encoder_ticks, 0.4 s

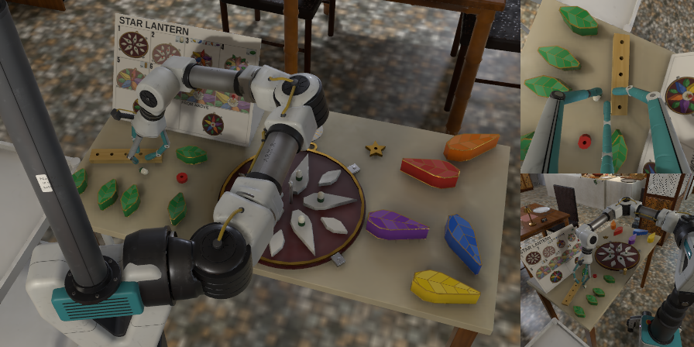R joints 100 33 -106 91 -83 56 -92, 594 15 52, 15 32 -94, 85 -53 -4, 23, tips 0 -18 200, 15 9 199, -16 9 199. Torso joints 293. Base. Camera -512 -263 1304, 63 -2 -78, -8 -100 -4
3186,2419,839,3081,1105,2687,1006,23,0,-18,200,15,9,199,-16,9,199,293,0,0,2048

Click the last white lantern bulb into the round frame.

3134,2575,835,3307,758,2423,994,25,0,-18,200,16,10,200,-16,9,199,293,0,0,2048
